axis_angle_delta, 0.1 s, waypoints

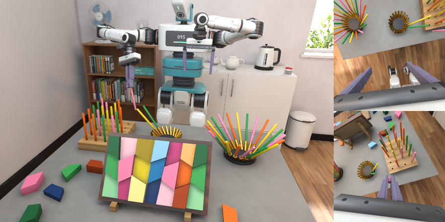R 523 -204 232, 43 15 -89, -33 -89 -32, 9. L 416 143 313, 0 0 -100, 0 -100 0, 128. Base. Camera 1652 271 598, -90 -21 -39, -24 97 1

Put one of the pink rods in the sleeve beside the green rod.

right position: -0.9 6.2 -2.3; rotation: 0.81 -0.58 0.03 12.2; gripper: 0.0
left position: 0.1 0.0 0.0; rotation: 0.66 -0.75 -0.01 0.1
base: 0.0 0.0 0.0
